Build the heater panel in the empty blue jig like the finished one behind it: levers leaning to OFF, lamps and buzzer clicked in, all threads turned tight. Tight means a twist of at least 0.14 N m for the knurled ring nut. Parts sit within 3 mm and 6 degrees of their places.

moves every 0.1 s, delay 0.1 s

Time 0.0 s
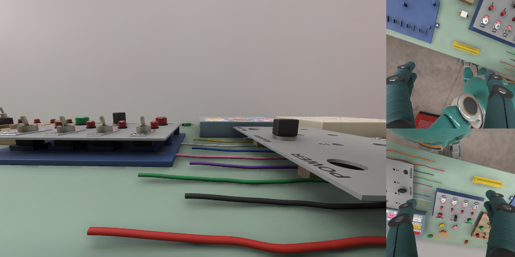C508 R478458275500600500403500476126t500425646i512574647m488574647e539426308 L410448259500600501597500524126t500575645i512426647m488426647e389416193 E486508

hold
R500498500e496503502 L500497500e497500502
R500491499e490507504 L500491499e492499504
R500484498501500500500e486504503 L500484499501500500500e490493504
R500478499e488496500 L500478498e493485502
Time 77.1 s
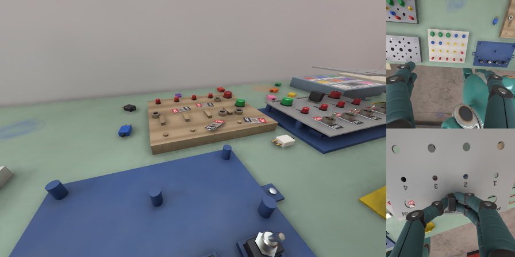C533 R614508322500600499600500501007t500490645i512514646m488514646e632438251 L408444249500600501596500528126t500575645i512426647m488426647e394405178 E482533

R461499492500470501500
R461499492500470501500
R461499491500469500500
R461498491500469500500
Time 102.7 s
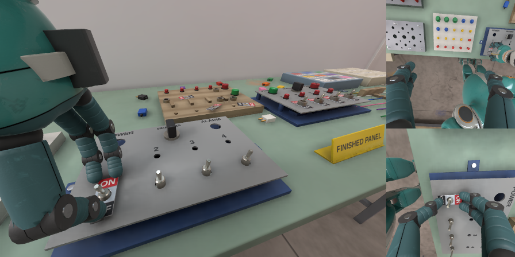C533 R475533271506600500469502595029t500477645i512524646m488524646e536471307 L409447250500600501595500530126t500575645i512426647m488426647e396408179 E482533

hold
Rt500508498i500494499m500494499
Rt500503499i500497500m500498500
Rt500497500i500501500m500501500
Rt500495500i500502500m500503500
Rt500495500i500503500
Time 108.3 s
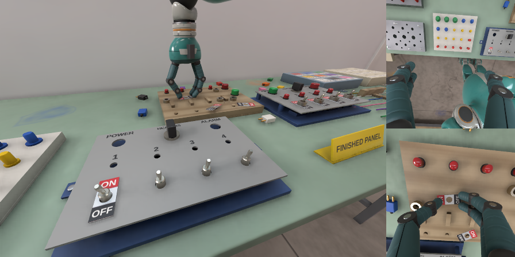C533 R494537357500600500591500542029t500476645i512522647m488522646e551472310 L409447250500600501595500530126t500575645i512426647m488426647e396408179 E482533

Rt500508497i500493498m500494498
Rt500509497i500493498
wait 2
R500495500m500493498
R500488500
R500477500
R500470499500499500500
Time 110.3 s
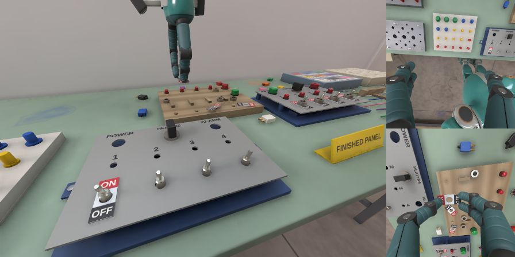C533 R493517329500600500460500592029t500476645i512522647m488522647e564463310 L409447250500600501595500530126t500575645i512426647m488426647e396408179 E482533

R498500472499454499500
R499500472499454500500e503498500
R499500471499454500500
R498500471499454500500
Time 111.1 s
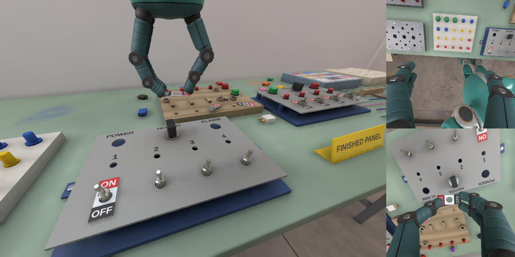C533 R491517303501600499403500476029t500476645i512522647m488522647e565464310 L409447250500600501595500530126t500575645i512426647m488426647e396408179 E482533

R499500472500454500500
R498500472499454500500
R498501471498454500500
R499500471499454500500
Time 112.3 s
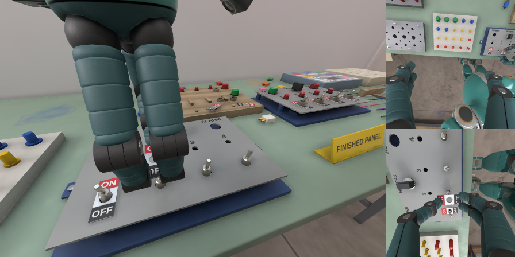C533 R490524274501600498530498405029t500476645i512522647m488522647e555471310 L409447251500600501595500530126t500575645i512426647m488426647e396408179 E482533

R500506500
hold
hold
hold
R500502500
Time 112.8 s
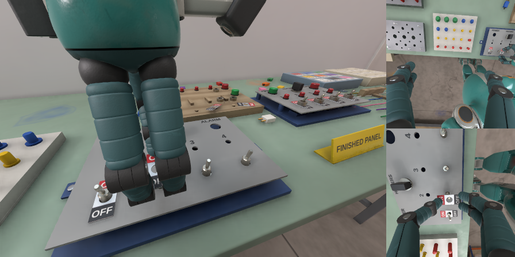C533 R490526274501600499530498405029t500476645i512522647m488522647e555472310 L409447250500600501595500530126t500575645i512426647m488426647e396408179 E482533

R500505500
R500509501
R500510502
R499510502500499500500
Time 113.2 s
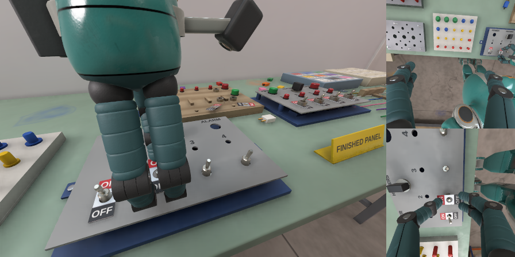C533 R490529274501600498530498405029t500476645i512522647m488522647e555474310 L409447250500600501595500530126t500575645i512426647m488426647e396408179 E482533

R499509502
R500507501
R500506500
R500505500
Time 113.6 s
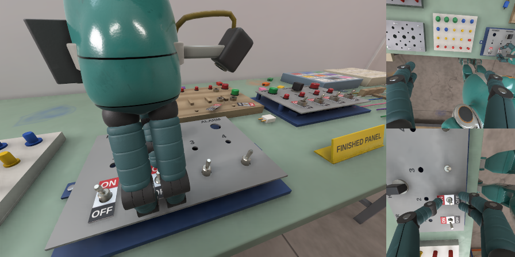C533 R490532275501600499531498405029t500476645i512522647m488522646e555476310 L409447250500600501595500530126t500575645i512426647m488426647e396408179 E482533

R500504500
hold
hold
R500500500
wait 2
Rt500506499i500496499m500496499
Rt500501500i500500499m500501500
Rt500497500i500504500m500504500
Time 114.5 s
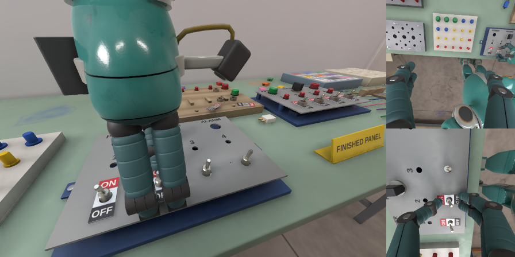C533 R490534275501600498531498405029t500476645i512522647m488522646e555477310 L409447250500600501595500530126t500575645i512426647m488426647e396408179 E482533

Rt500496500
hold
hold
hold
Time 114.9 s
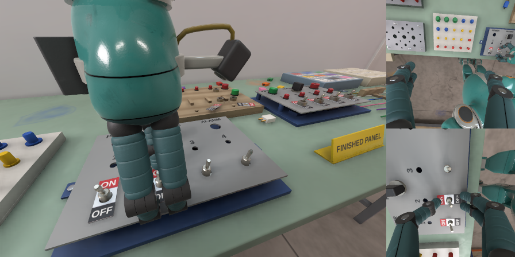C533 R490534275501600498531498405037t500472645i512526647m488526647e555477310 L409447250500600501595500530126t500575645i512426647m488426647e396408179 E482533

hold
R500495500
R500489500
R500480500500501501500
R501473501500503500500
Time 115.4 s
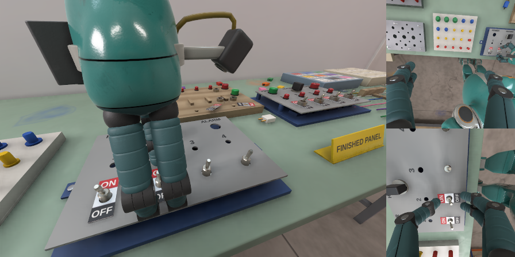C533 R490530275501600498531498405037t500472645i512526647m488526647e556474310 L409447250500600501595500530126t500575645i512426647m488426647e396408179 E482533

R503471504500509500500e503479502
R505474507500516500500i500502500m500501500e508480501
R509482513500527500500
R512491517500536499500i500501500m500501500
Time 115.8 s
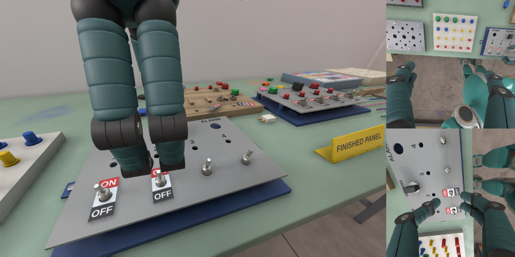C533 R492518277500600499512499401038t500472645i512527647m488526647e559466310 L408447250500600501595500530126t500575645i512426647m488426647e396408179 E482533

R514498519500541499500
R514499521500543500500
R515500521500545500500
R515500520500545499500
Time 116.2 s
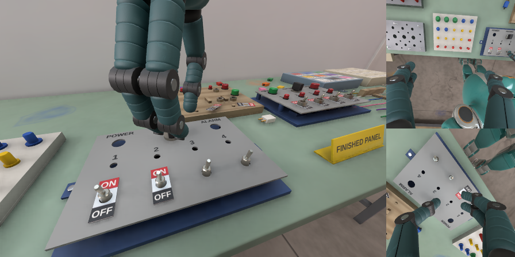C533 R498517286500600499451499413038t500472645i512527647m488527647e569465310 L408448250500600501595500530126t500575645i512426647m488426647e396408179 E482533

R514500521500545499500
R514500522500545500500e520494497
R515500521501545500500e520493496
R515500521501546499500
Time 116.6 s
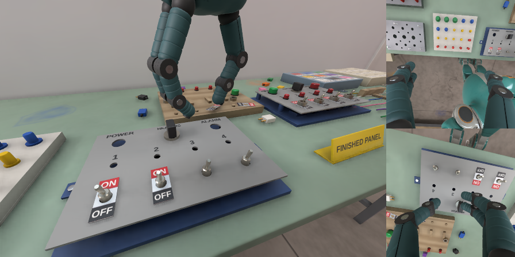C533 R504517295500600498407500464038t500472645i512527647m488527647e578463309 L408448251500600501595500530126t500575645i512426647m488426647e396408179 E482533

R515500521500545500500
R515501521500545500500
R514500521501545500500
R514500521501545500500
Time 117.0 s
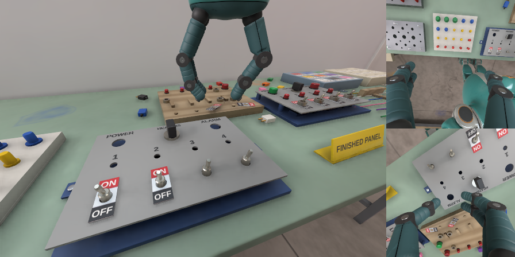C533 R511517304500600499405501532038t500472645i512527647m488527647e585462306 L409447251500600501595500530126t500575645i512426647m488426647e396408179 E482533

R515500521500545500500e514495495
R515500521500545500500e513494495
R515500520500545500500
R515500521500545500500
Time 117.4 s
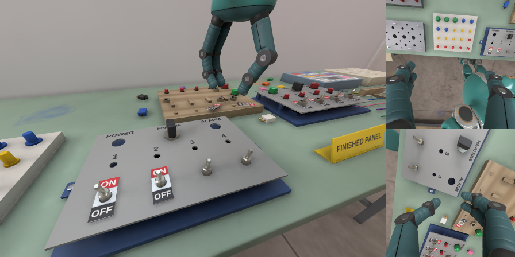C533 R517517314500600499446501584038t500472645i512527647m488527647e591460304 L409447250500600501595500530126t500575645i512426647m488426647e396408179 E482533

R514500521500545500500
R514500521500545500500
R515500521501545500500
R515500520501545499500e507495496
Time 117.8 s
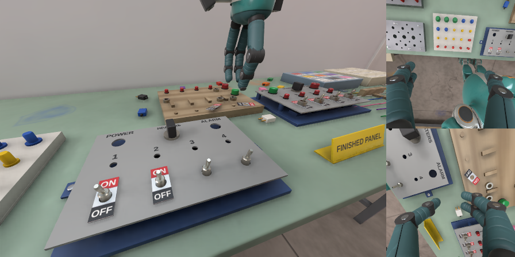C533 R523517323500600499513501599038t500472645i512527647m488527647e595460302 L409447250500600501595500530126t500575645i512426647m488426647e396408179 E482533

R515500520500545500500e505495497
R514500521500545500500e505497497
R515501521500545500500
R515499521501545500500
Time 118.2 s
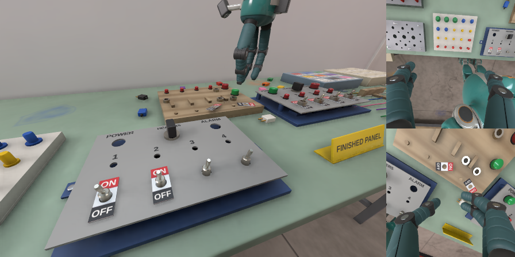C533 R530517332500600499573501569038t500472645i512527647m488527647e598459301 L409447250500600501595500530126t500575645i512426647m488426647e396408179 E482533

R514502520500544500500
R513504518500540500500
R510511514501532500500
R507518511501524500500
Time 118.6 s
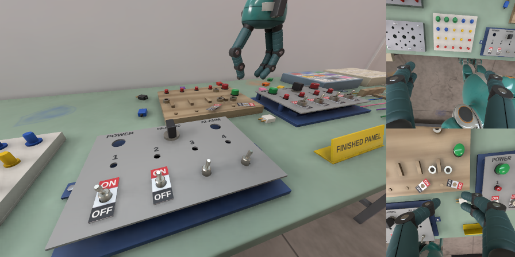C533 R536519340500600500599501513038t500472645i512527647m488527647e599460301 L408447250500600501595500530126t500575645i512426647m488426647e396408179 E482533

R504523506500514500500
R502523502500506500500e499507501
R501519501e499504501
R500512500
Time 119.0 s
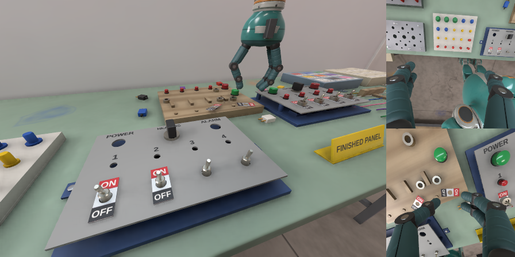C533 R537528343500600500600500494038t500472645i512527647m488527647e598463301 L409447250500600501595500530126t500575645i512426647m488426647e396408179 E482533

R500506500
R500501500
hold
hold
R500505499
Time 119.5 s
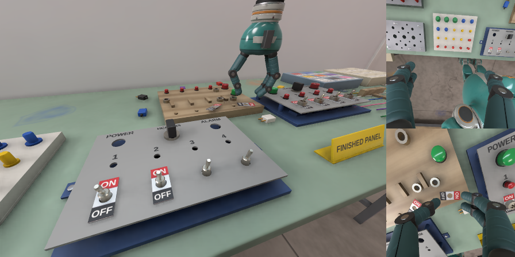C533 R537530343500600500600500494038t500472645i512527647m488527647e598464301 L409447250500600501595500530126t500575645i512426647m488426647e396408179 E482533

R500510499
R500513499
R500514499
R499511499
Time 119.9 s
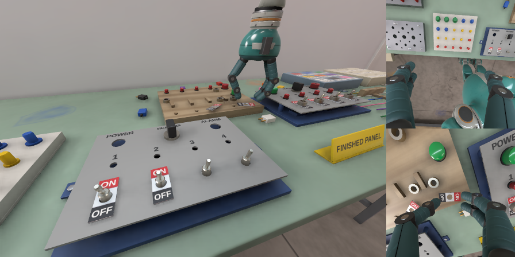C533 R537535342500600500600500494038t500472645i512527647m488527647e598466301 L409447250500600501595500530126t500575645i512426647m488426647e396408179 E482533

R499506500500499500500
R500502500
hold
hold
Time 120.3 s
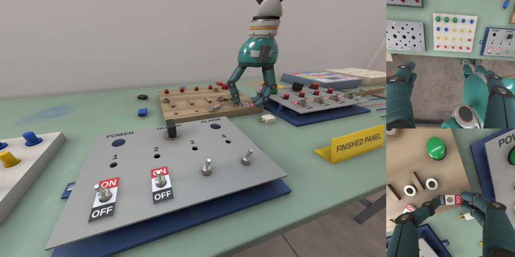C533 R537537342500600500600500495038t500472645i512527646m488527646e598467301 L408447250500600501595500530126t500575645i512426647m488426647e396408179 E482533

Rt500505500i500495500m500496500
hold
Rt500505500m500496500
Rt500505500i500501500m500496500
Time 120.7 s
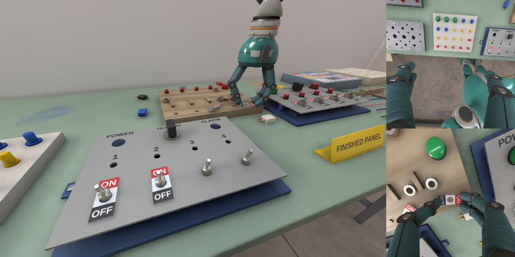C533 R537537342500600500600500495030t500476645i512524646m488524646e598467301 L408447250500600501595500530126t500575645i512426647m488426647e396408179 E482533

R500501500m500496500
Rt500501500i500499500m500501500
Rt500504498i500496499m500497499
Rt500507498i500494499m500495499
Rt500509497i500493498m500493498
R500500500
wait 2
R500496500
R500490500
R500480500
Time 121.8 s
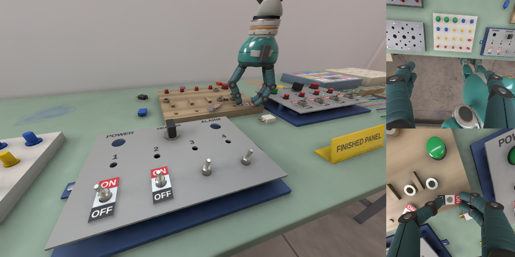C533 R537535342500600500600500495029t500477646i512524646m488523646e598466301 L409447250500600501595500530126t500575645i512426647m488426647e396408179 E482533

R500472499
R498468496500496500500
R494468489500491499500
R488475479500482499500
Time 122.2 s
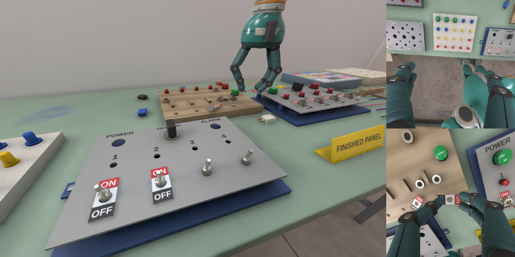C533 R537523341500600500600500499029t500477646i512524646m488523646e599461300 L409447250500600501595500530126t500575645i512426647m488426647e396408179 E482533

R484484470499473500500
R479492461499464500500
R475498454500459500500e495497503
R473500451500457500500e491498505
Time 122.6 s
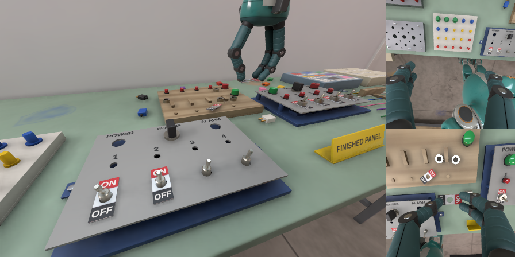C533 R529517326500600500590500544029t500477646i512524646m488523646e598459301 L409447250500600501595500530126t500575645i512426647m488426647e396408179 E482533

R474500451499457500500e486501507
R474500451499456500500e481502508
R474501451499456500500
R473500452499457500500
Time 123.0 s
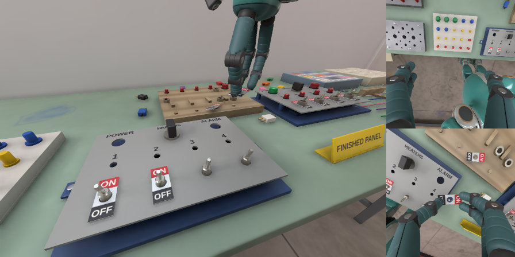C533 R517517304500600500544500590029t500477646i512524646m488523646e590459304 L409447250500600501595500530126t500575645i512426647m488426647e396408179 E482533

R474502452499458500500
R478506459500464500500
R482510466500470500500
R488515477499480500500
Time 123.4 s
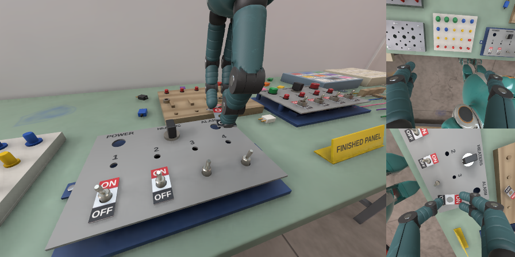C533 R507519285500600500486500599029t500477646i512524646m488523646e576463309 L408448250500600501595500530126t500575645i512426647m488426647e396408179 E482533

R493517486499488500500
R497515494
R499511499500499501500
hold
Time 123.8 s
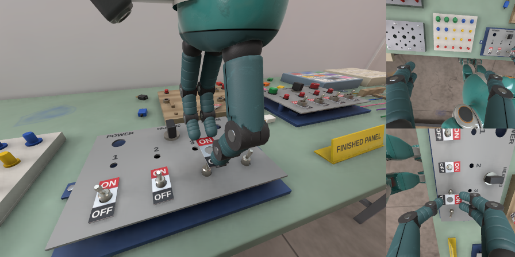C533 R504525280501600500470501595029t500477646i512524646m488523646e572466310 L409447250500600501595500530126t500575645i512426647m488426647e396408179 E482533

R500501500500500500500
R500500500
hold
hold
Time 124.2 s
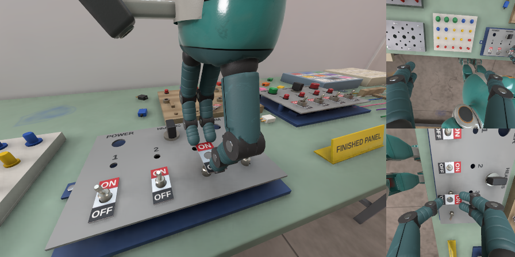C533 R504526280500600500470500595029t500477646i512524646m488523646e572467309 L408447250500600501595500530126t500575645i512426647m488426647e396408179 E482533

R499502499500500498500
R498504498501499496500
R498507499501499497500
R499510500
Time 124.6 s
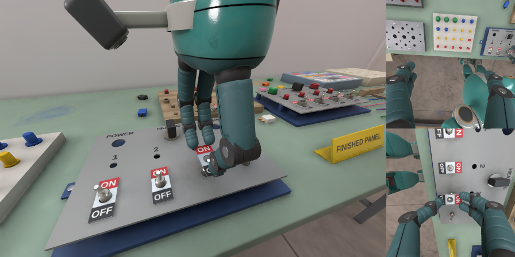C533 R504528279504600500469501595029t500477646i512524646m488523646e569468310 L408447250500600501595500530126t500575645i512426647m488426647e396408179 E482533

R500511501500500499500
R500509502
R500508502
R500507501
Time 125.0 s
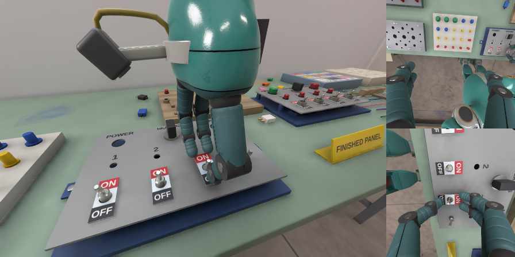C533 R504532280505600500469501595029t500477646i512524646m488523646e569471310 L408447250500600501595500530126t500575645i512426647m488426647e396408179 E482533

R500505500
R500504499
hold
hold
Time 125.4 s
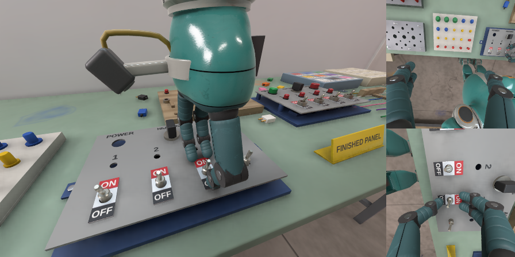C533 R504534280505600501469501595029t500477646i512524646m488524646e569472310 L409447250500600501595500530126t500575645i512426647m488426647e396408179 E482533

hold
Rt500508497m500494498
Rt500504498i500497499m500497499
Rt500498500i500501500m500501500
Rt500495500i500502500m500503500
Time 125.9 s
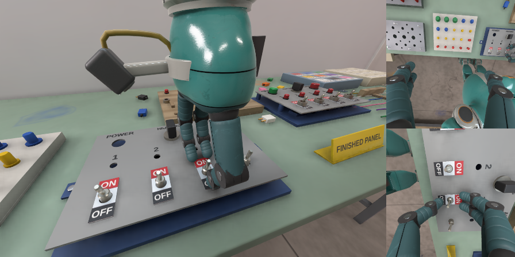C533 R504534280505600501469501595030t500477645i512524646m488524646e569472310 L409448250500600501595500530126t500575645i512426647m488426647e396408179 E482533

Rt500494500i500503500
Rt500496500
Rt500499500
Ri500502501
hold
Ri500502501
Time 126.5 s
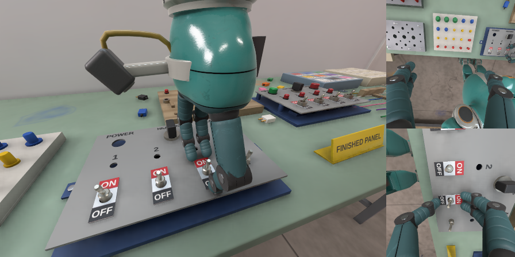C533 R504534280505600500469501595037t500472645i512526646m488527646e569472310 L409447250500600501595500530126t500575645i512426647m488426647e396408179 E482533

hold
R500499501
R500495501
R500489500i500501500
R500480500i500499500
R500474503500502500500
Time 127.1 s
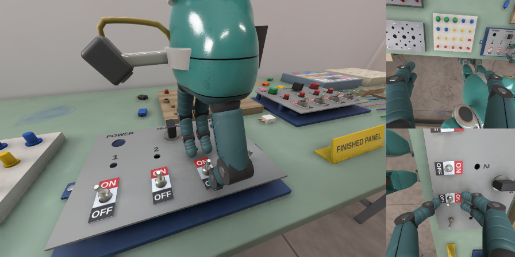C533 R504530280505600500469501595038t500472645i512528647m488527646e569469310 L409447250500600501595500530126t500575645i512426647m488426647e396408179 E482533

R501472511499506499500
R503475521499512498500
R505482534498519497500e512484498
R506490545498525496500
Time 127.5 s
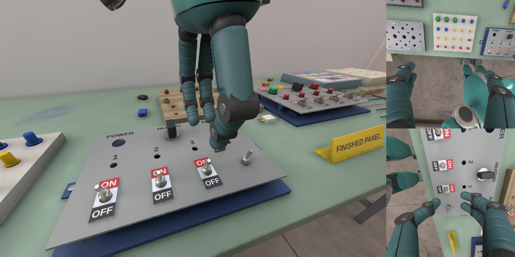C533 R505519287506600499482502598037t500472645i512527647m488527646e572461309 L409447250500600501595500530126t500575645i512426647m488426647e396408179 E482533

R507495553498530495500
R508499557499532494500
R508501560500533493500
R508501559500533493500
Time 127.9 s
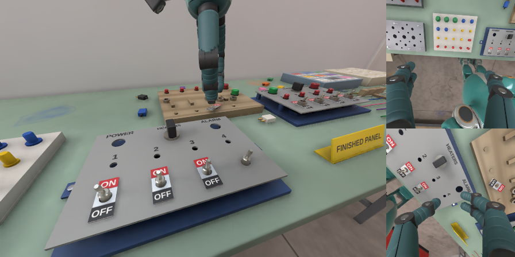C533 R508517310512599491528505596037t500472645i512527647m488527646e574460309 L409447250500600501595500530126t500575645i512426647m488426647e396408179 E482533

R508503555501531493500
R507506549501527492500
R505512538502521493500
R503519526502514496500
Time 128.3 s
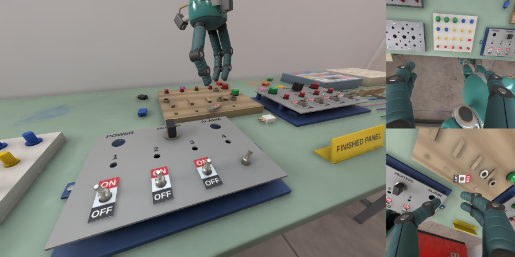C533 R511519333518597484567500574037t500472645i512527647m488527646e567462310 L409447250499600501595500530126t500575645i512426647m488426647e396408179 E482533

R502522514501508498500
R501521506501503499500
R500516502
R499510500
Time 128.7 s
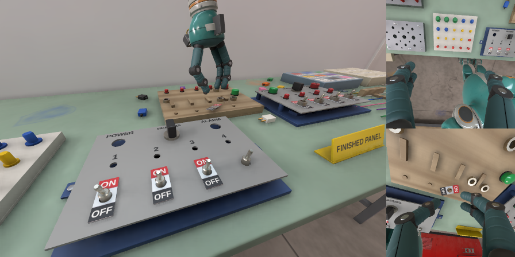C533 R512528339519597483574497567037t500472645i512527647m488527646e564466310 L409447250500600501595500530126t500575645i512426647m488426647e396408179 E482533

hold
hold
hold
R501505499e502498500
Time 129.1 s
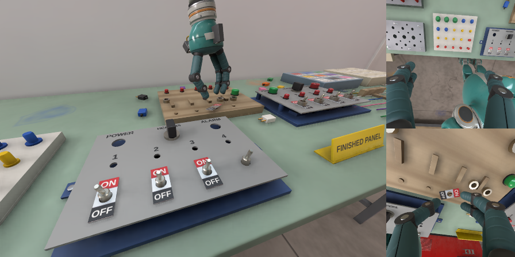C533 R512529338519597484574497567037t500472645i512527647m488527646e564467310 L409447250500600501595500530126t500575645i512426647m488426647e396408179 E482533

R502510498501500501500
R503514498501500502500
R503515498501500502500
R503511498
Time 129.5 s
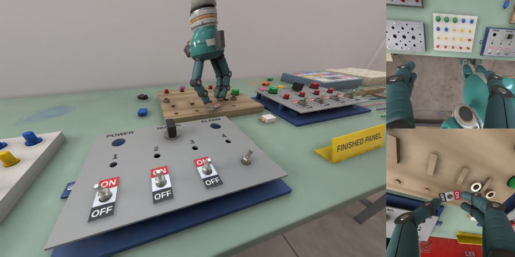C533 R513534338517597484574497567037t500472645i512527647m488527646e567468310 L409447250500600501595500530126t500575645i512426647m488426647e396408179 E482533

R501506499
hold
hold
R500501500500500501500t500503500i500495500m500496500
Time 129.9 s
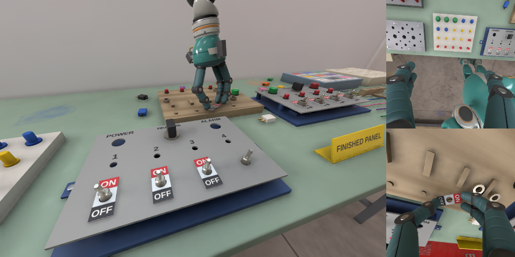C533 R513536337517597485574497567037t500472645i512527647m488527646e567469310 L409447250500600501595500530126t500575645i512426647m488426647e396408179 E482533

Rt500504500m500495500
Rt500504500i500494500
Rt500504500i500494500m500495500
Rt500499500i500494500m500501500
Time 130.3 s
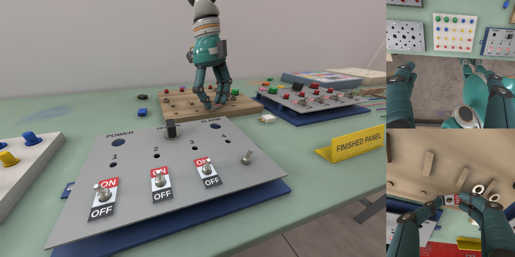C533 R513536338516598486574497567029t500476645i512523647m488523647e568469310 L408447250500600501595500530126t500575645i512426647m488426647e396408179 E482533

Rt500501500i500499500m500499500
Rt500504499i500496499m500497499
Rt500506498i500496498m500495498
Rt500507498i500495498m500495499
Rt500507498i500494498
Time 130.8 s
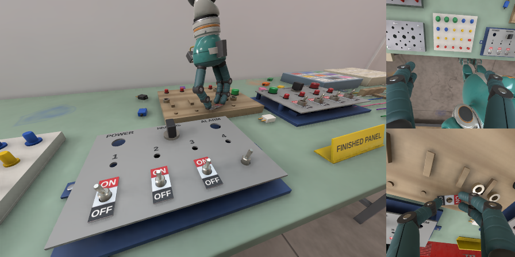C533 R513536338516598485574498567028t500476645i512523647m488520646e568469310 L408447250500600501595500530126t500575645i512426647m488426647e396408179 E482533

Rt500508498i500493498m500497499
hold
Ri500497500m500498500
Rt500505499i500498500m500498500
